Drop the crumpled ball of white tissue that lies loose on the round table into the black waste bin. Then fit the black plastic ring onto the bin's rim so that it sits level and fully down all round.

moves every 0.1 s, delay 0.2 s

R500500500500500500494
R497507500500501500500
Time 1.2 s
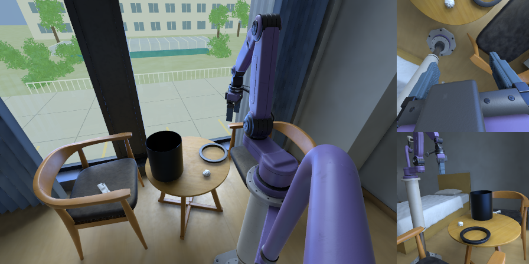C534 R542617453500600500549500587094e547515402

R493518501500504500500
R489530502500506500500
R486539502500508500500
R484544502500510500500
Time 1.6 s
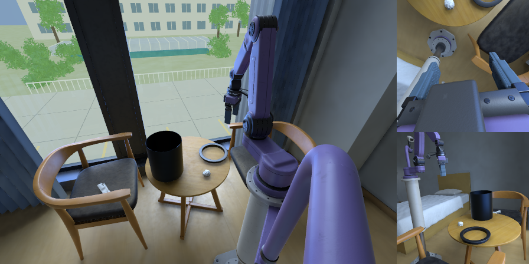C534 R540622453500600500552500585088e546516405

R482546502500510500500
R482546502500510500500
R482547502501510500500
R482547503501511500500
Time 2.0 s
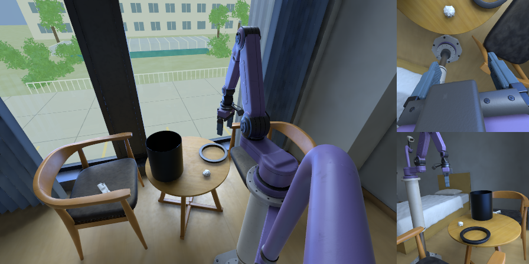C534 R533642454500600499564500577088e539524420

R482546503500511500500
R482546502500510500500
R482547502500510501500
R483547502501510501500
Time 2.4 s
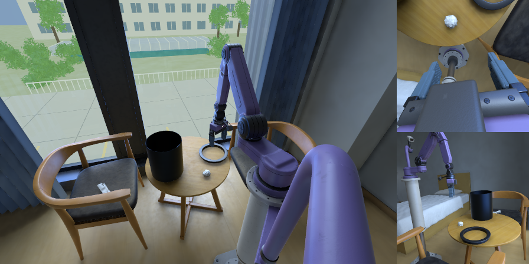C534 R525663455501600499576500566088e530539435

R484547502501510500500
R485547502500510500500
R486548502500510500500
R488548502500510500500
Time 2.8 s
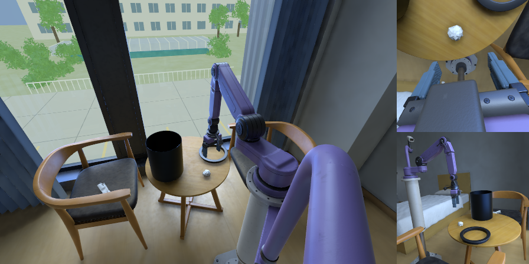C534 R517684456500600500585500553088e521558444

R490546501500508500500
R493541501501505500500
R496533501501502500500
R499521500
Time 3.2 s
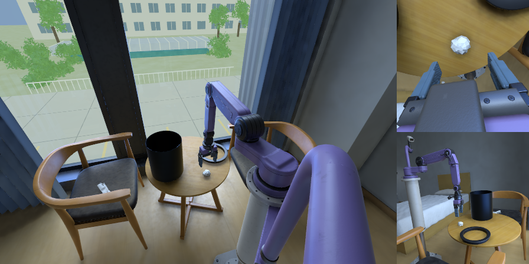C534 R512705457500600499591500541088e516579448

R500508500500500500500
hold
hold
R500501499
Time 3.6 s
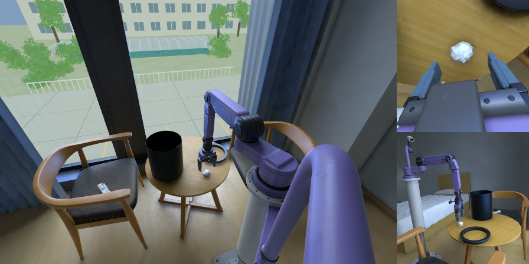C534 R512713457500600500592500540088e515589448

R500508499
R500516499
R500522498
R501524497500500500481
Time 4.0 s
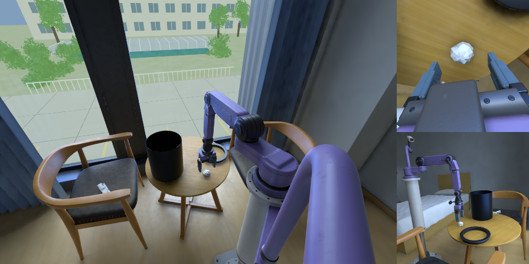C534 R512715456500600500592500540088e515590447

R501521498
R500515499
R500507499
R500502500
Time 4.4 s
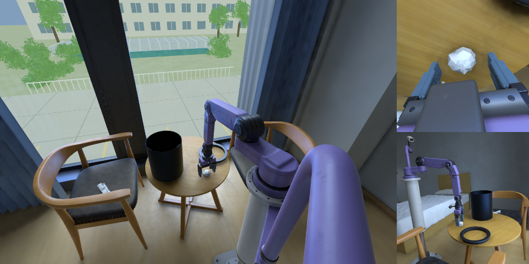C534 R512725456500600500592500540088e515600446

hold
hold
hold
R500500499500500500460
R500500499500500500460
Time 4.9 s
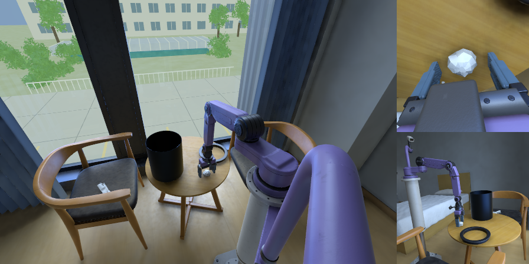C534 R512726455500600500592500540087e515602446

R500500500
hold
R500499500
R500492499
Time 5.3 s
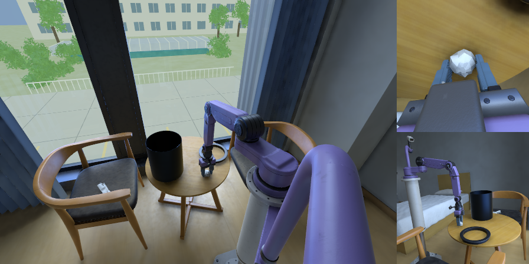C534 R512726455500600500592500540044e515602446

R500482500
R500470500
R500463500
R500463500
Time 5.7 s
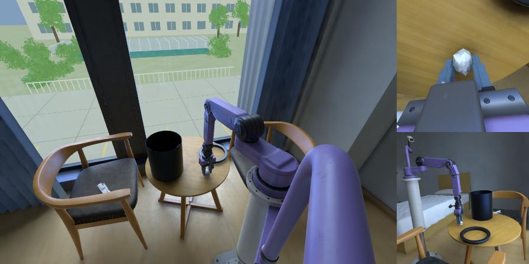C534 R512722455500600500591500540034e515598447

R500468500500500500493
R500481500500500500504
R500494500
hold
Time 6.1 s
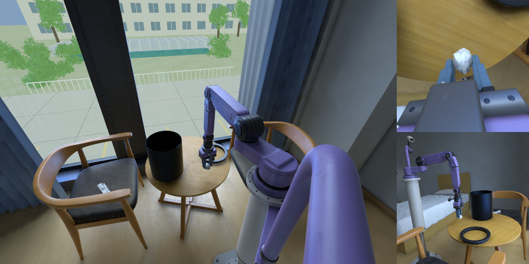C534 R512706455500600500592500540034e515582447

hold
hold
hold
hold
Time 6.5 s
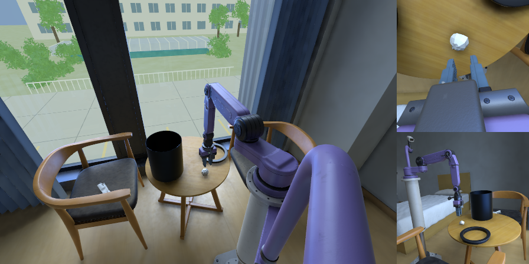C534 R512705455500600500592500540028e515581447

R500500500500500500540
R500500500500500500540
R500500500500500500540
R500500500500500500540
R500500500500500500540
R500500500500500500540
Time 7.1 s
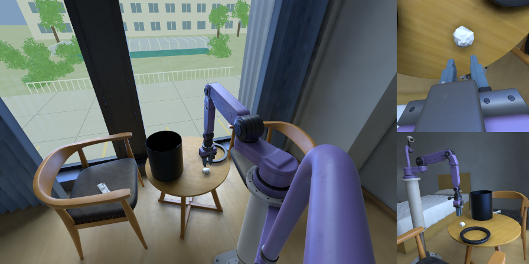C534 R512705455500600500592500540028e515581447

hold
hold
hold
hold
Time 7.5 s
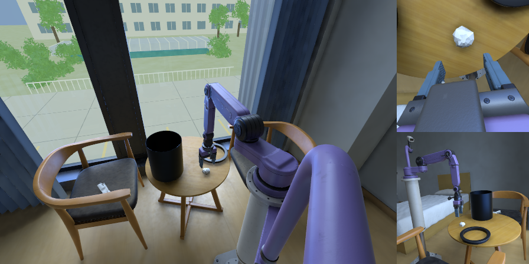C534 R512705455500600500592500540087e515581447

hold
R499506504
R498514509
R498524511
R498531510
R499534507
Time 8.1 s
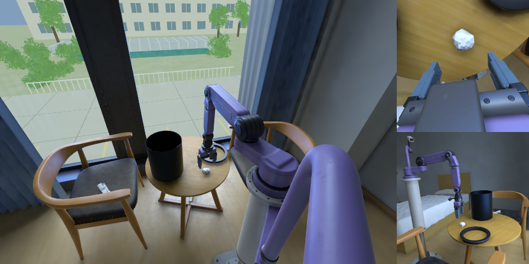C534 R512708457500600500592500540088e515584448

R500532503500500500481
R500526500
R500519500
R500510500
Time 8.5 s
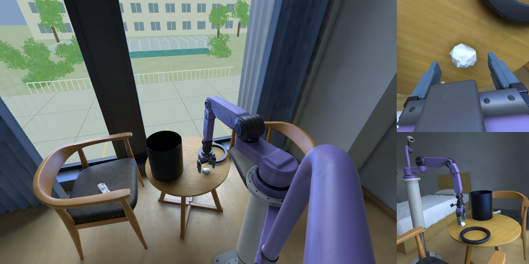C534 R511722460500600500592500540088e516599447

R500503500
hold
R500500500500500500460
R500500500500500500460
